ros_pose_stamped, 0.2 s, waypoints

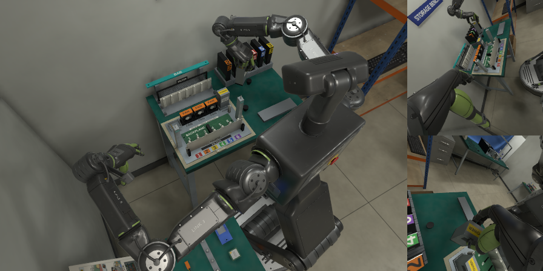R 510 -223 188, -1 0 -100, -90 -44 1, 34, tips 15 21 125, 23 70 126, 6 70 125, -10 42 56, -22 42 51. L 346 447 270, -1 -1 -100, -49 87 -1, 96, tips 15 12 123, 21 -106 124, 4 -106 125, -13 -107 122, -28 -104 102. Base. Camera -139 502 1136, 42 -31 -85, -63 -78 -2
right_pose: {position: {x: 0.5098, y: -0.2225, z: 0.1877}, orientation: {x: 0.849, y: -0.528, z: -0.003, w: 0.003}}
right_gripper: {position: 0.0340}
right_thumb: {thumb_x: 0.0150, thumb_y: 0.0209, thumb_z: 0.1245}
right_index: {index_x: 0.0235, index_y: 0.0699, index_z: 0.1258}
right_middle: {middle_x: 0.0060, middle_y: 0.0701, middle_z: 0.1252}
right_ring: {ring_x: -0.0104, ring_y: 0.0423, ring_z: 0.0562}
right_little: {little_x: -0.0220, little_y: 0.0419, little_z: 0.0508}
left_pose: {position: {x: 0.3461, y: 0.4473, z: 0.2700}, orientation: {x: 0.254, y: -0.967, z: 0.005, w: 0.007}}
left_gripper: {position: 0.0960}
left_thumb: {thumb_x: 0.0151, thumb_y: 0.0120, thumb_z: 0.1231}
left_index: {index_x: 0.0211, index_y: -0.1057, index_z: 0.1242}
left_middle: {middle_x: 0.0040, middle_y: -0.1062, middle_z: 0.1253}
left_ring: {ring_x: -0.0126, ring_y: -0.1069, ring_z: 0.1215}
left_little: {little_x: -0.0282, little_y: -0.1044, little_z: 0.1022}
base: {forward: 0.0000, left: 0.0000, turn_left: 0.000}

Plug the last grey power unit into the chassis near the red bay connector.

right_pose: {position: {x: 0.5101, y: -0.0945, z: 0.1977}, orientation: {x: 0.623, y: -0.782, z: -0.001, w: -0.002}}
right_gripper: {position: 0.0193}
right_thumb: {thumb_x: 0.0178, thumb_y: 0.0531, thumb_z: 0.1143}
right_index: {index_x: 0.0219, index_y: 0.0513, index_z: 0.1206}
right_middle: {middle_x: 0.0061, middle_y: 0.0565, middle_z: 0.1205}
right_ring: {ring_x: -0.0101, ring_y: 0.0422, ring_z: 0.0564}
right_little: {little_x: -0.0216, little_y: 0.0419, little_z: 0.0507}
left_pose: {position: {x: 0.3459, y: 0.4471, z: 0.2707}, orientation: {x: 0.254, y: -0.967, z: 0.005, w: 0.007}}
base: {forward: -0.0005, left: -0.0002, turn_left: 0.000}
